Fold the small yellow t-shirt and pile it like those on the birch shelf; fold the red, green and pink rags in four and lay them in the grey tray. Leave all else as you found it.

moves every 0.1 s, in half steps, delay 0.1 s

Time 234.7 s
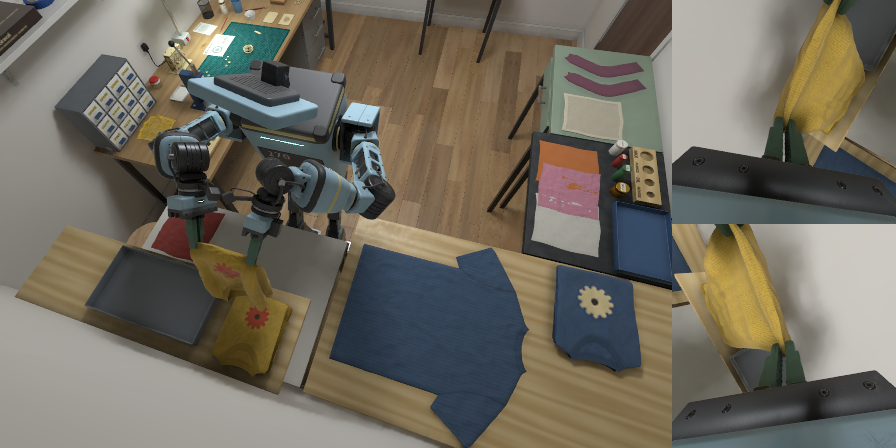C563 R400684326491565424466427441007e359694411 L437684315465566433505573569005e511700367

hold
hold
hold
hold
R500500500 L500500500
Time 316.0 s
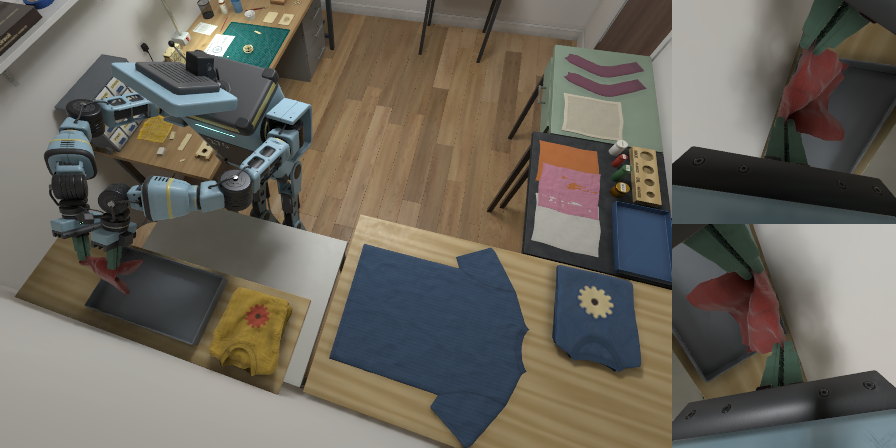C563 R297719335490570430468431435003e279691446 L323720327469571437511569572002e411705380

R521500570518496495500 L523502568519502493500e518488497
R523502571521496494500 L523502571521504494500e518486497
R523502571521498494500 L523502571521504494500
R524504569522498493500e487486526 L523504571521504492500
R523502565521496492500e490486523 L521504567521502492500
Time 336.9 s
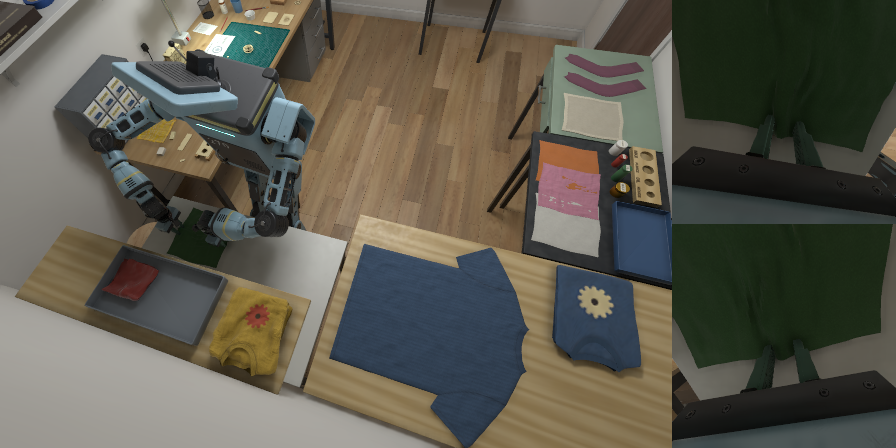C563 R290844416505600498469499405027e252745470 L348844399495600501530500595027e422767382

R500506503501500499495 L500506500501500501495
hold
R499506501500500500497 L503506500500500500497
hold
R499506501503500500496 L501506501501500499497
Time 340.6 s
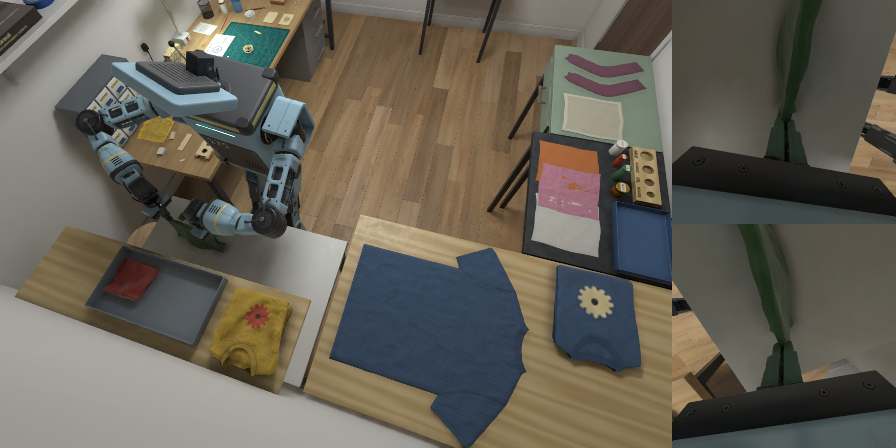C563 R292815416501599489455491411002e247732478 L346815390491599494544509589002e425751375

R515472486484522512500 L491472450482522511500
R520474486481526513500 L491474441480524514500
R525476484480526514500 L490478435481524515500e529476491
R527484484481526515500 L492484437481524515500
R529490483482526514500 L492488440481522515500
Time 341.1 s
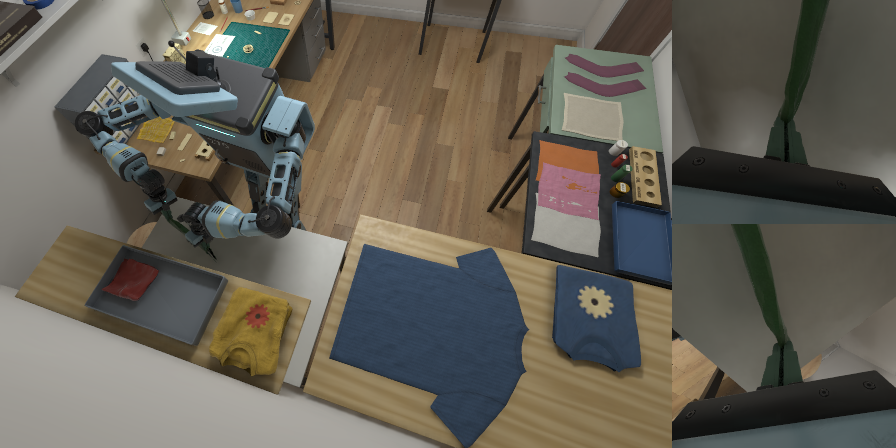C563 R297807412483595473438469428002e249731472 L344807374476595480560531574002e432744372

R530496481484526515500 L492496445483522517500
R530500481485526516500 L494500447485522516500
R533506484487524518500e544516426 L497506449485522516500
R534508482487524518500e549518426 L498508453487522518500
R536510484487522515500e551524433 L499510459488520516500
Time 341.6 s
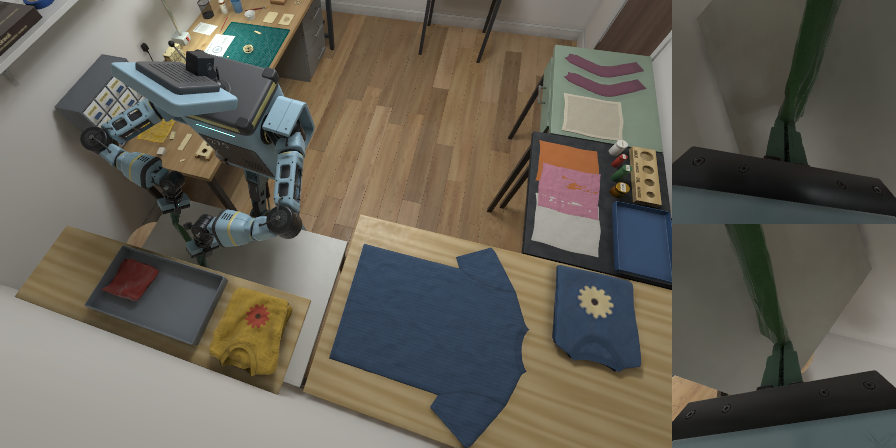C563 R305807408464587467430452447002e257734458 L343807361459588474567548557002e439745372

R532510485489518512500 L501510463490516515500
R523510489492514509500 L501510474491512510500
R517508493495510506500 L500508484495508506500
R510504498 L499504492497504503500
L500502497
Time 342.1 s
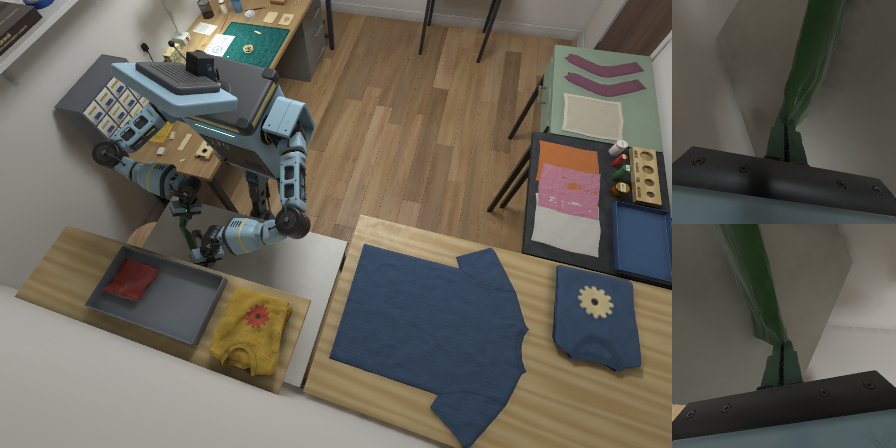C563 R312810405452581466429442461002e268740445 L343810354448581474568558544002e446747372

hold
hold
hold
hold
hold
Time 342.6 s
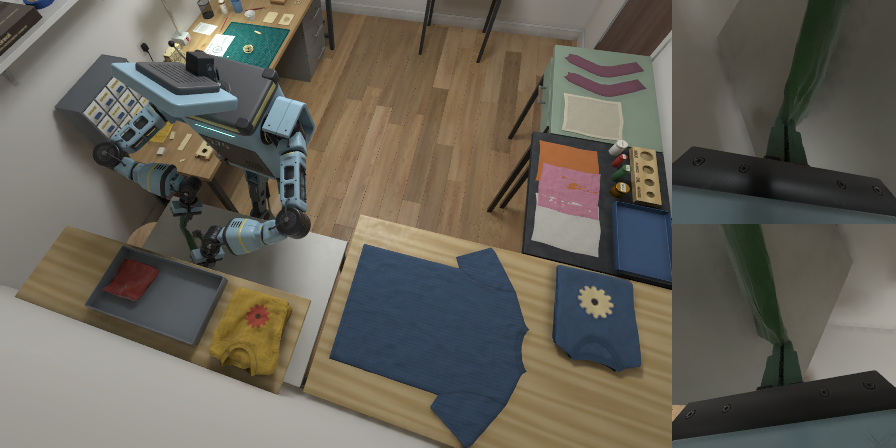C563 R312810405452581466429442461002e268740445 L343810353448581473568559544002e446748372

hold
hold
hold
R506506502499500501500 L506506502
R510512506 L512512508
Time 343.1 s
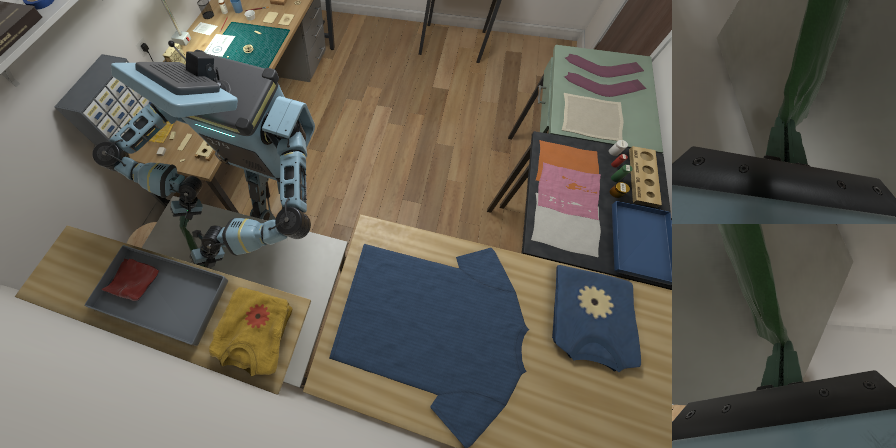C563 R312810405452581466429442461002e268740445 L343810354448581473568559544002e446748372

R519520512 L521520513500500503500
R525524514 L525526517
R529530518500500503500 L529530518
R531532519 L532530518499500501500
R534532519499502501500 L532532518
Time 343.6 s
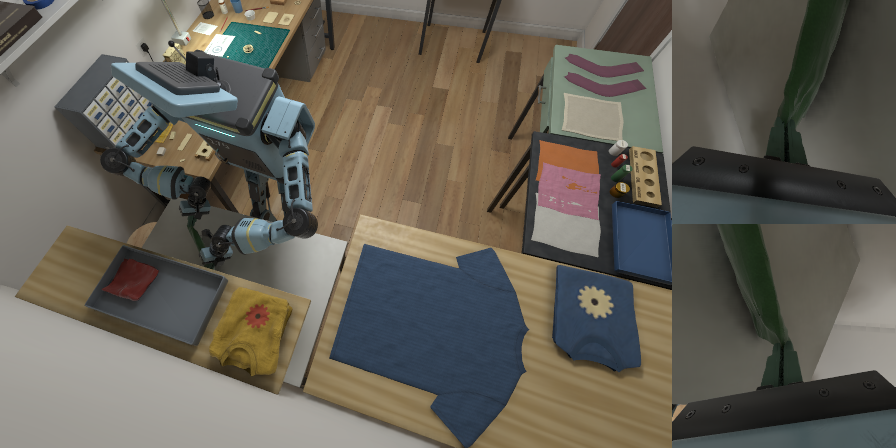C563 R319817409451580466430440461002e274747441 L350817358446580473567560544002e453752374

R534532519499500501500 L532532521499500501500
R532532521497500503500 L532532521499500501500
R532532521e537528485 L532532521497500503500
R535530520499500501500 L534532519
R535530520500500503500 L534530519500500503500
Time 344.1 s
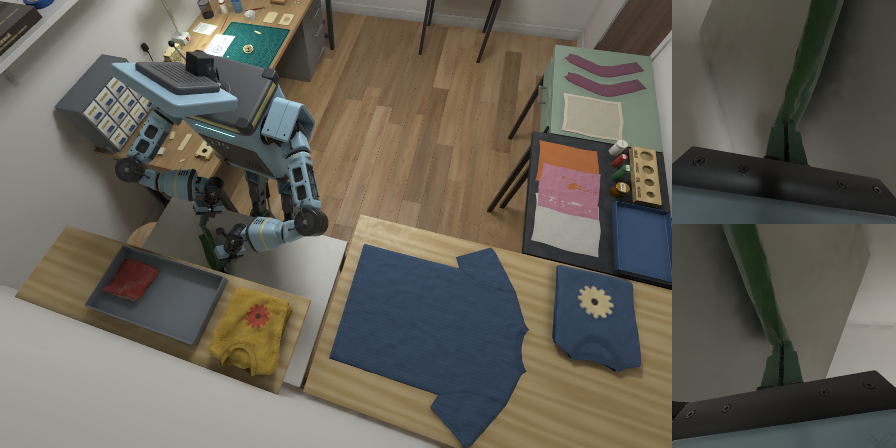C563 R328825415449578464431438463002e284756437 L359826363445579471566562543002e462758378

R535532520 L535530520500500503500
R535530520499500501500 L535530520e531512516
R535530520499500501500 L535530520499500501500e529512515
R535530520499500501500 L535530520e529514518
R535530520 L535532523499500501500e531516519
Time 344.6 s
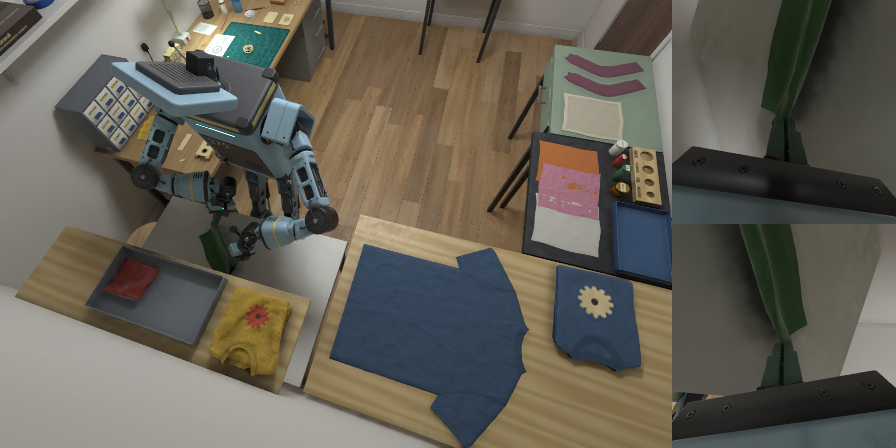C563 R336833420448577464432437463002e292763436 L367833368444578471565563543002e468761382

R535526520499500501500 L534526519
R532526521 L532528521
R528522517 L529522515
R521516513 L522516511
R513512509 L515510508
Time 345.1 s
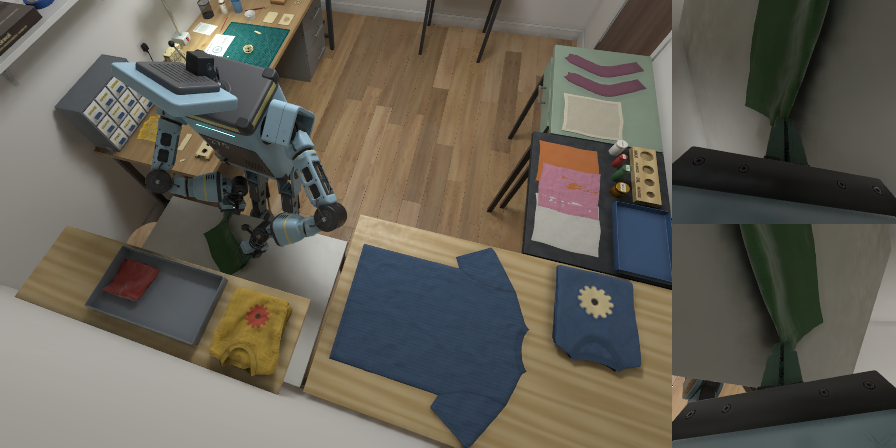C563 R345840425447577464432436463002e302772437 L376840373443577470565564542002e477765387

R507506504 L506504505
hold
hold
hold
R500496500499500501522 L500498500500500503522
R500492500 L500494500
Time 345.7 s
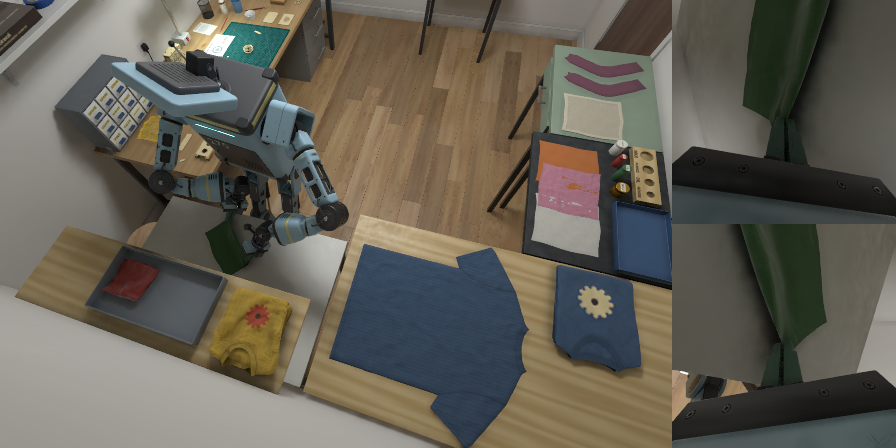C563 R346841426447577464432436464004e303773437 L377841374443577470564564542002e478765388

R500494500500500500500 L500494500500500500500
hold
hold
hold
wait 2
R504494504 L504496501
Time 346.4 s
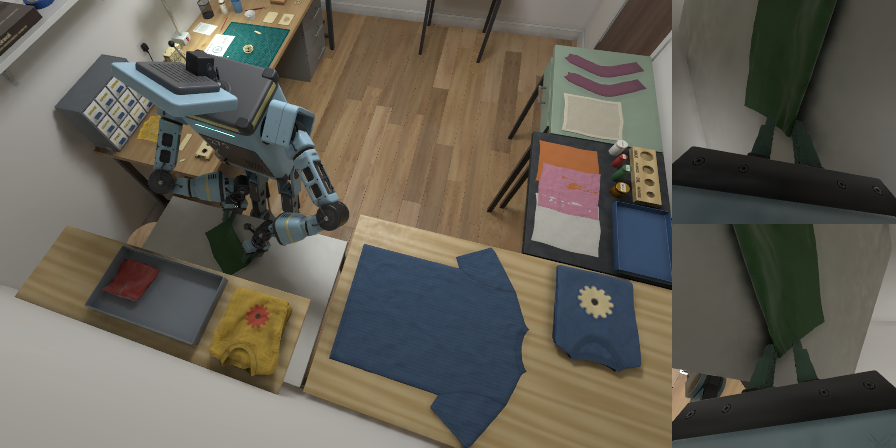C563 R346840426447577464432436464024e303773437 L377840374443577471564564542024e478765388

R512488508501500499500 L509490502501500499500
R518482510501500496500e510484485 L514482505501500496500
R518478510502500494500e514470478 L517478507502500494500
R515476508505500494500e509470478 L516476509504500493500
R512476505505498494503e500472484 L513474509505500494503
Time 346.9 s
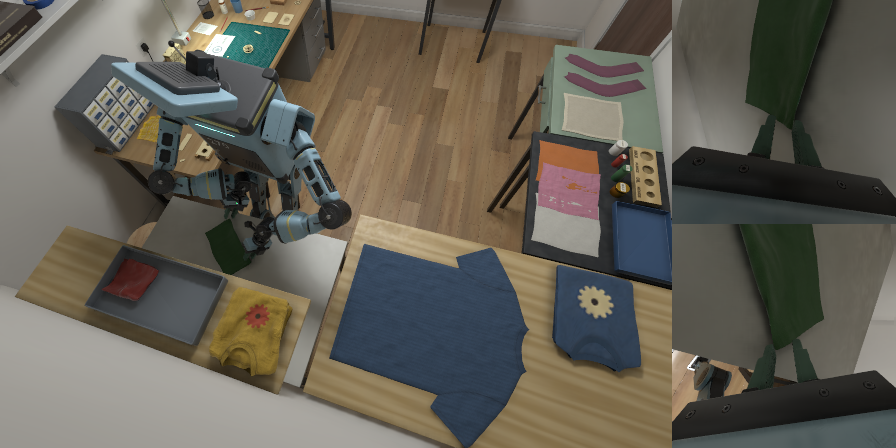C563 R349836428449579465431439463024e305769434 L380836375445579472566561543024e480762388

R506478500505490491500e485472490 L511478515508492491500
R498476490508482488500 L507476514509484490500
R485480481510476485500 L503480518513478488500
R477478472510472485504 L501478520513474488504
R471480464510470485500 L501480523513472488500
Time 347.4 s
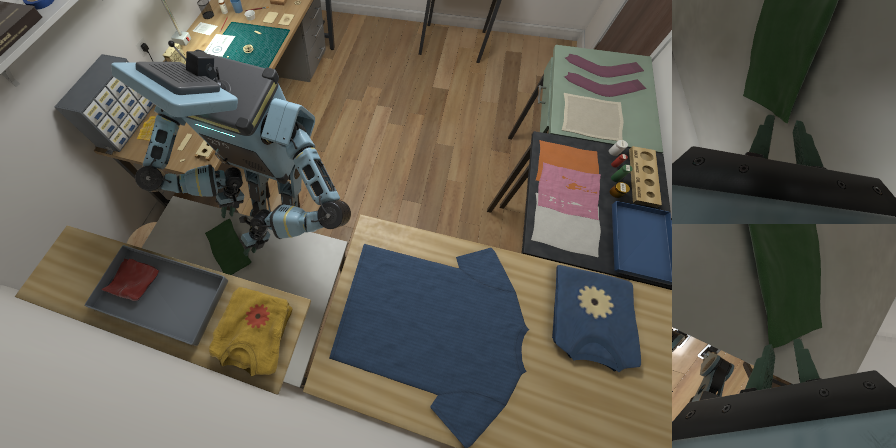C563 R349830425463586465431449448032e299760432 L382829380456586473564551557032e479758386

R469482459510470485500 L501482523515472486500
R469486457512470484500 L499484523516474488500
R473490458512470484504e438446525 L497490521515474489504
R478494459511468488500 L496496520514472491500
R483498461511468491500 L494500519514470493500
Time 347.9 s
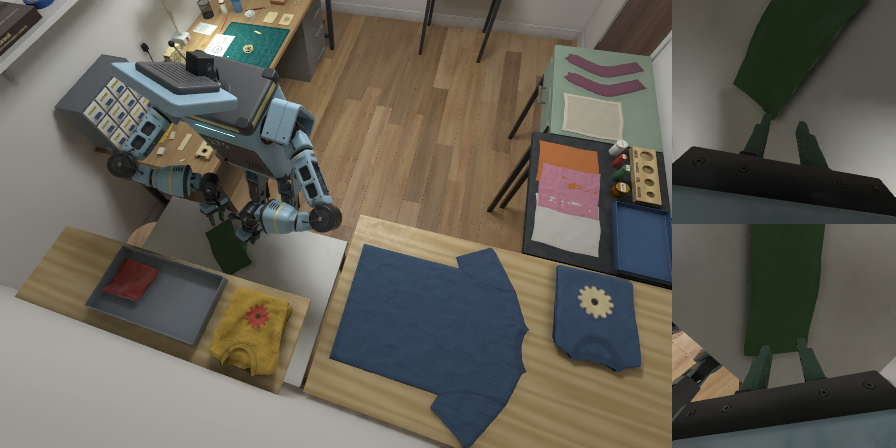C563 R341826415485593467444465425035e280746437 L382825386472593476551536578035e472760383

R486502461512468492500 L490502518512468495500
R486502458511466494500 L486502519513468498500
R486504458510464495500 L483504519513468498500
R486504458511464496504 L481504518513468498504e464514495
R489504461512464495500 L478504518513468498500
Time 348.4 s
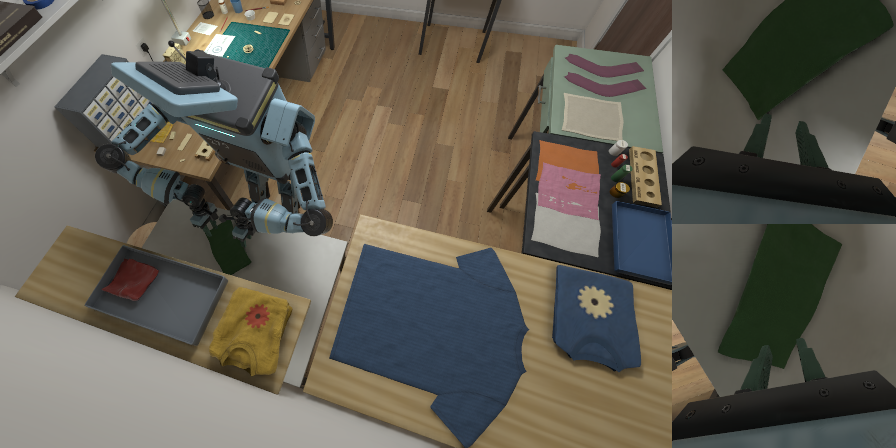C563 R337826404500597475469476408035e274737440 L379826391482596480526524593036e464765382

R491504462512466495500 L477504517513470498500
R491506465512466495500e508486494 L476506519513470498500
R491506468511464494503e509490492 L477506517513468498503
R494504473510466495500 L478506516513468498500
R497506479508466497500 L480508514511470499500
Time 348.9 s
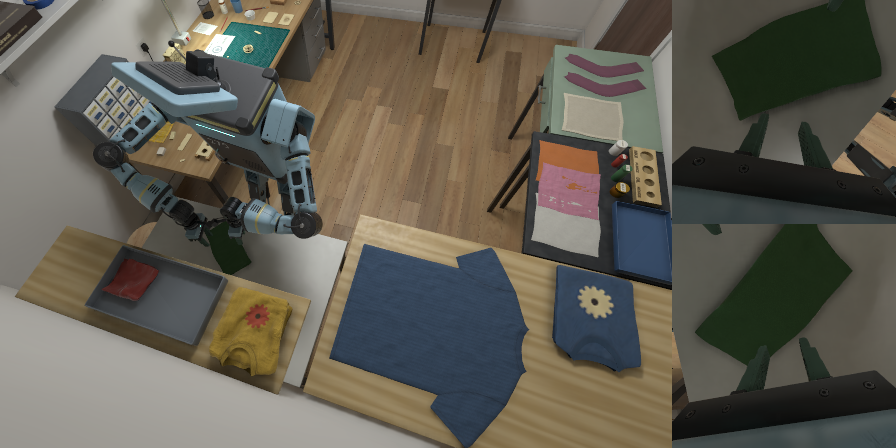C563 R335828394511599489502489401042e275734438 L372828396489599488495511599042e452771382

R499506480507468501500 L479506511508472499500
R499510483506470502500 L481508510508472499500
R503514484504472504500 L482512511506474500500
R508516485504472504503 L482516511506474500503
R510516485504472504500 L482516508506474500500
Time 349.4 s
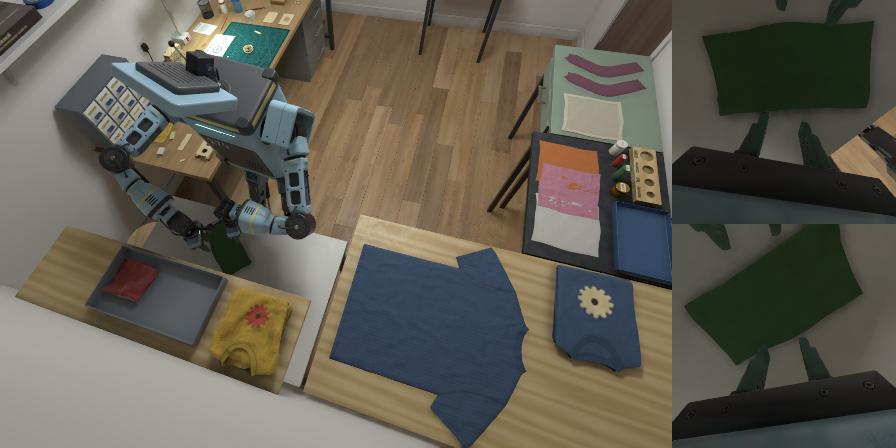C563 R335830389511599498527495404042e279736435 L367830399491599492472505596042e447775384

R512516487504474504500 L483516507506474500500
R514518491503476503500 L482516505506476500500
R512516492503478503500 L485516505506480500500
R510512495503484503500 L489512504503486500500
R507508498501490501500 L493508502500490500500
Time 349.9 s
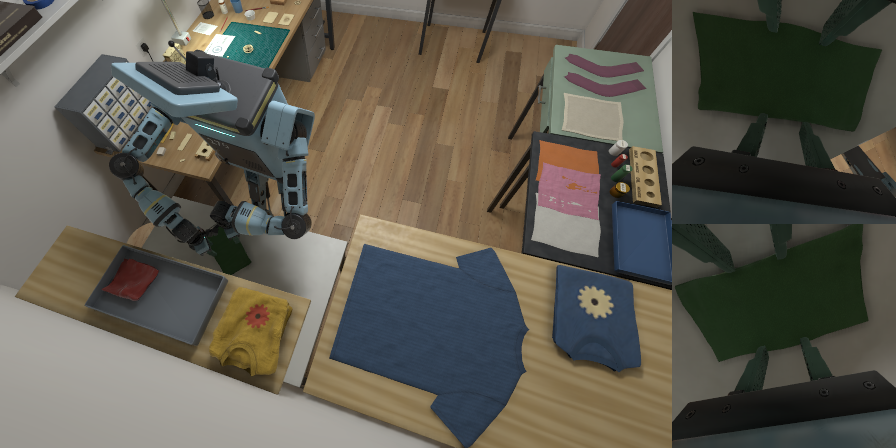C563 R338835386508600504549500413045e287742431 L362835400493600496451500587045e442780388

L499504501500494500500
R500500500499498501500
L500500500
R500500500500500500500
R499502499
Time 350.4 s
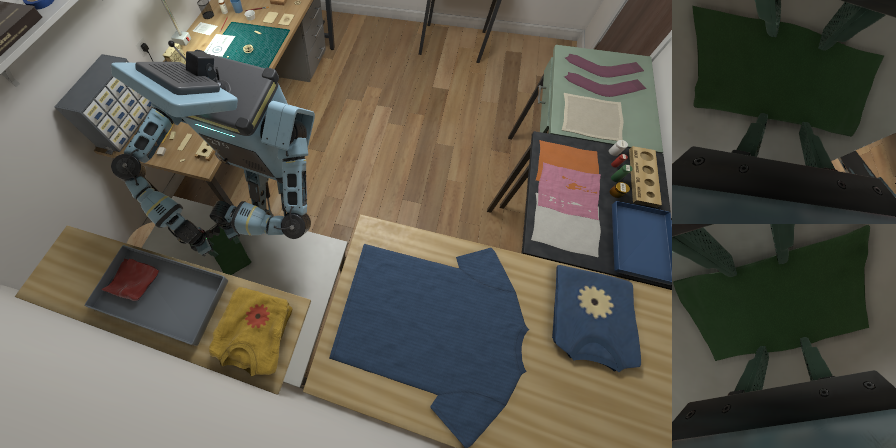C563 R339835386507600504551500414045e288742431 L362835400493600495448500586045e442781388

R497510497e505500497 L497510497
R496520496499502501500 L497522495501502499500
R494532495 L498536496
R496540496499500501500 L497540497
R499536499 L499536499501500499500
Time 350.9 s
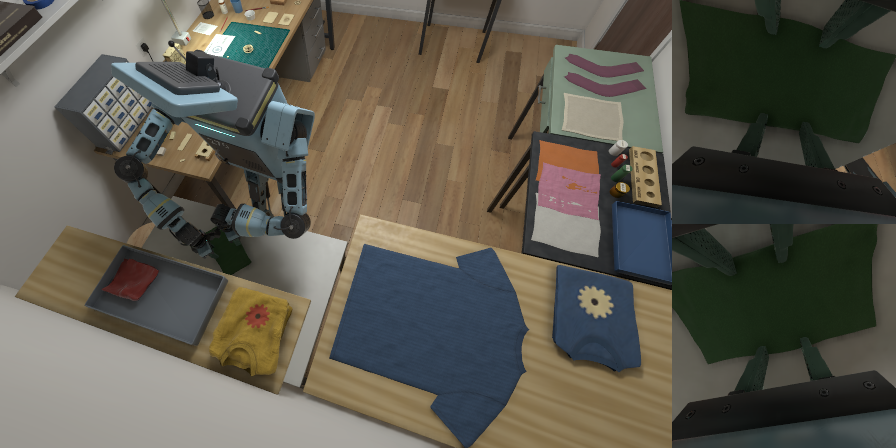C563 R338842385506600504551500414045e290746431 L362842399494600496449500586045e441783390

R500524500 L500524500
L501512499
hold
hold
R499506501500500500495 L503508500500500500496
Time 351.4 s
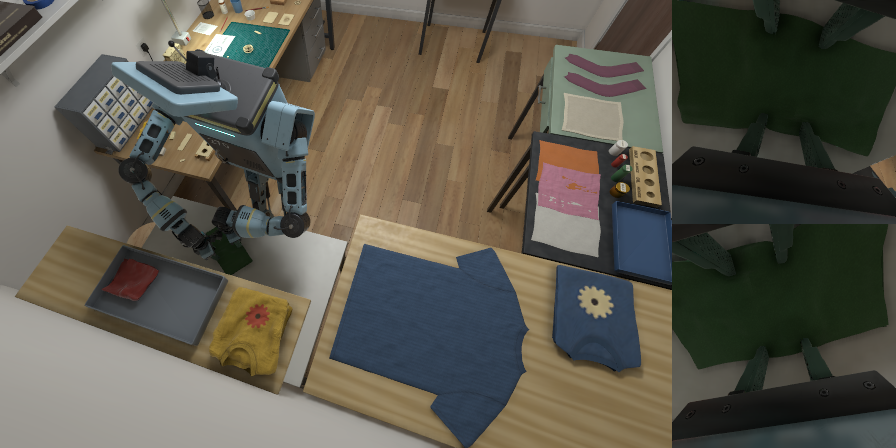C563 R338844385506600503551500414045e291748431 L361844399494600496449500586045e440783390

hold
L501508501501500501497
hold
R500506500500500500494 L501508501503500500496
hold
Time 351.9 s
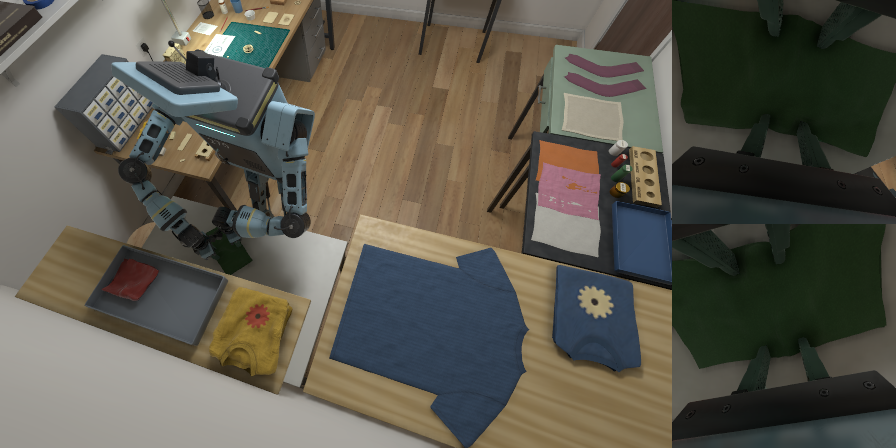C563 R338844385506600503551500414035e291748431 L362844399494600496449501586036e440783390

L500508500501500501497
hold
R497506500500500500493 L501508501501500501496
hold
L501508501501500499497
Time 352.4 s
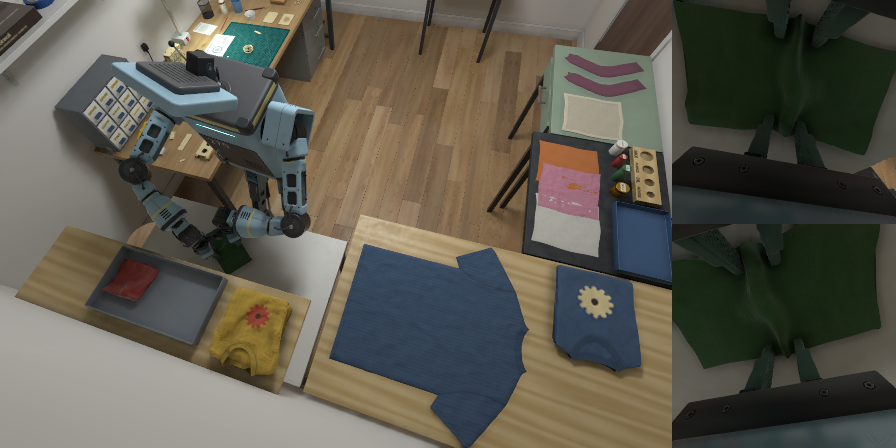C563 R338844385506600503551500414028e291748431 L361844399494600496450501586029e441783390

hold
R499506501500500500494 L501508501503500500496
hold
L501508501501498501497
hold
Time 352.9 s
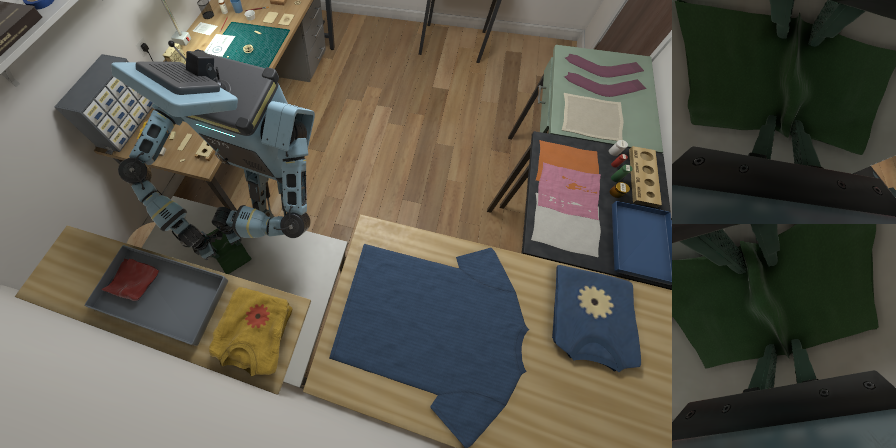C563 R338844385506600503551499414023e291748431 L361844399494600496450500586021e440783390

R499506501501500501493 L501508501500500500495
hold
hold
R500506500500500500494 L501508501503500500494
Le500496497
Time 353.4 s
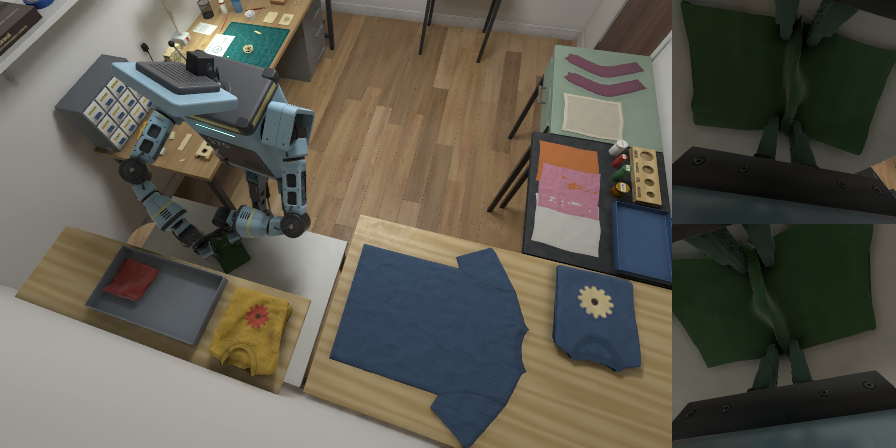C563 R338844385506600503551500414011e291748431 L361844399494600496449501586012e440783390

hold
R499506501500500500495 L503508500500500500494
R499506501500500500495 L501508501500500500494
hold
L503508500
hold
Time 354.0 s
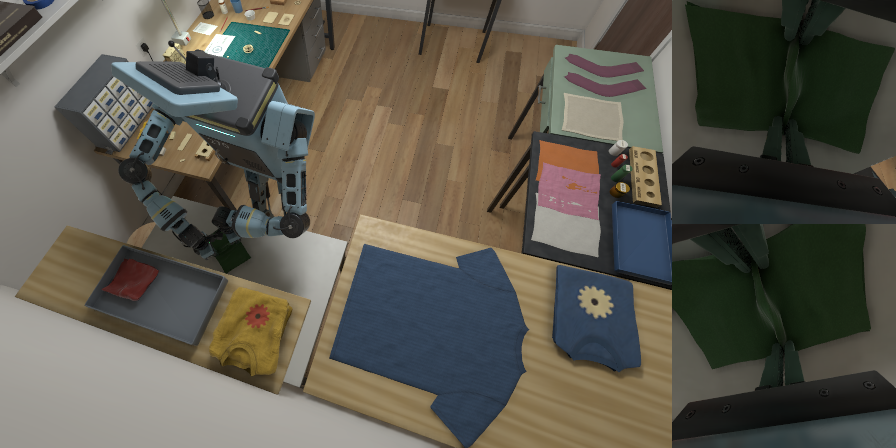C563 R338844385506600503551499414005e291748431 L361844399494600496450501586008e440783390

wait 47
R497494500 L501496501
R497480500 L501480501
R499460499 L500458500
R500444500e487460499 L500442500
R500436500501502499500e486454501 L501434499
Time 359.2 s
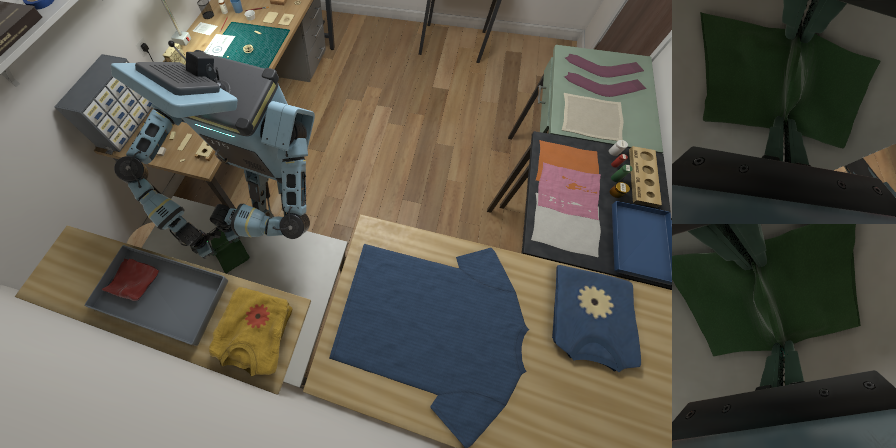C563 R338838385506600503551500414004e289745431 L361838399494600496449501586004e440781389

R500430500503504497500e483456504 L503430497500504503500
R500428500504506496500e481458507 L502428494499508504500
R500428500504508496500e481458507 L504428493499508501500
R501426499501512496500e482456508 L506426490499510501500
R501426499498516496500 L506426487496516502500
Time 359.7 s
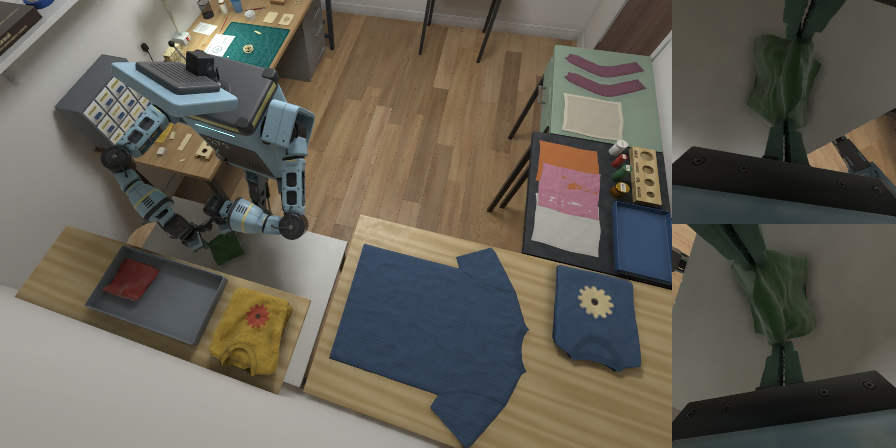C563 R338818385509600504546500411004e285732432 L362818398492600495454500589004e441774384

R503424497498520496500 L507426483496520502500
R503428497498522496500 L510428480494520500500
R504428496496524496500e485454514 L511428475494522500500
R504426496496524496500e487452515 L511426472494522500500
R504426496496524496500e490456515 L511428470494522500500e510442477
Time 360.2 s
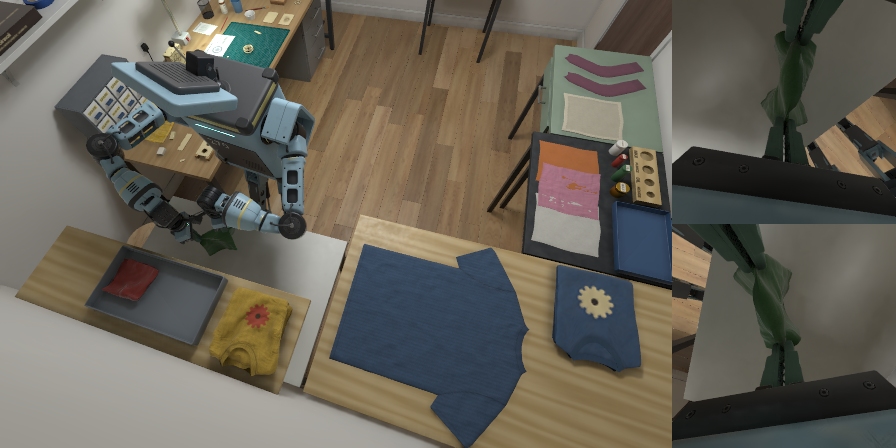C563 R339796384513599498525494403004e279718436 L365796392489599492473505596004e443761377

R502428494496522496500e490458515 L511428470494522500500e514428475
R504426493494522498500e495458514 L508426470493522499500e513430479
R505426491496522499500e501458511 L508428470493520499500e510440485
R506428487494522500500e505456510 L508428467493520499500e513434488
R508430485494522500500e508458509 L506428466494520500500e515434489
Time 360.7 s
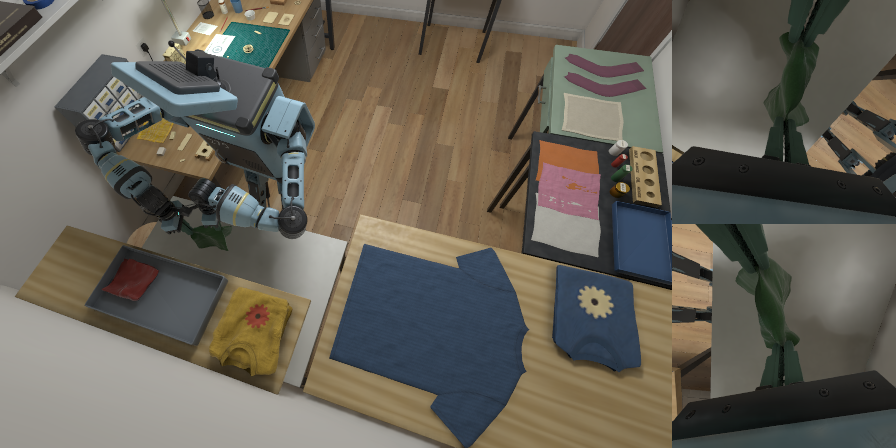C563 R340778382514599491506490401004e278708439 L367778385487598488491510599004e446746372

R508426485493522499500e509458511 L505428464494520500500e511444494
R507428483493522499500e510460509 L505430464493520499500e510454495
R506430481493520499500e516462506 L505430461492518501500e513442498
R506430478493520502500e519462506 L503430457492516501500e516440500
R507430474493520502500e523464504 L503430454490516502500e511452502
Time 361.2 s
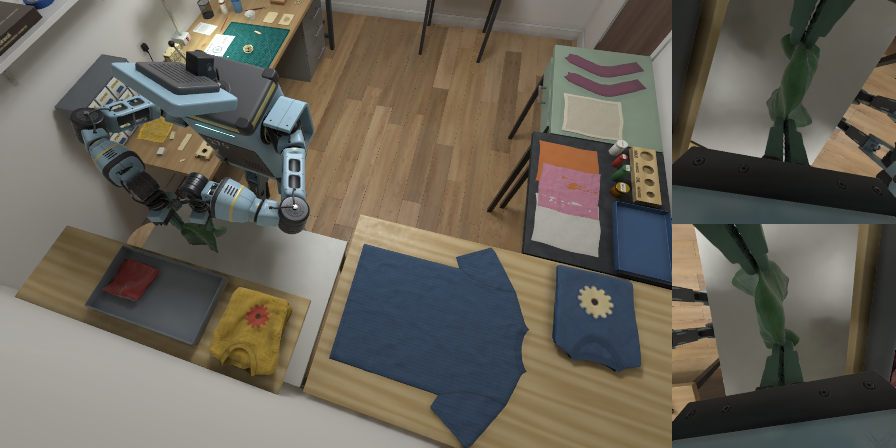C563 R341758378512598481486483402004e281697442 L369758375484598485509517598004e449731371

R505434470492520501500e526468501 L501434453490518502500e506466502
R501440466490518502500e524472500 L497440449490516502500e500472500
R496442462490516502500e525476498 L492444448490514502500e496472502
R493456459493512502500e524486494 L491456450493508502500
R495462458492508503500 L490462451492504503500
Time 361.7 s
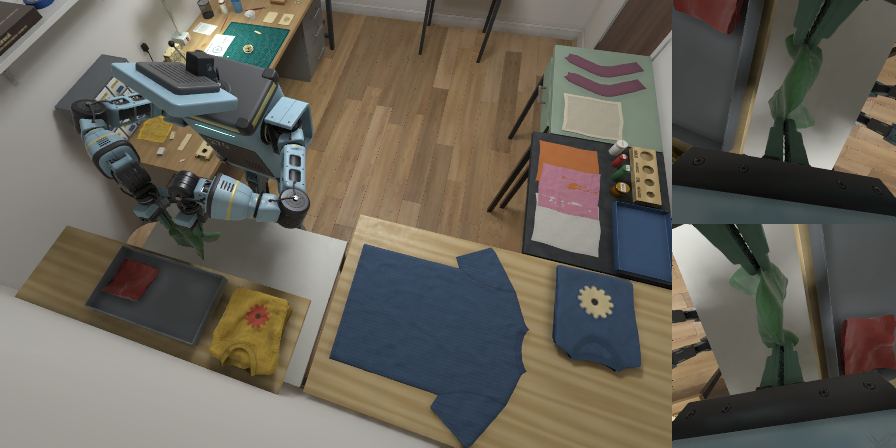C563 R342740368506596471470474408004e288688442 L368740360480596479523526594004e449719371

R492480466495504503500 L492478464493504502500
R494486476496502502500 L496484475
R498492487 L498492487497500500500
hold
hold
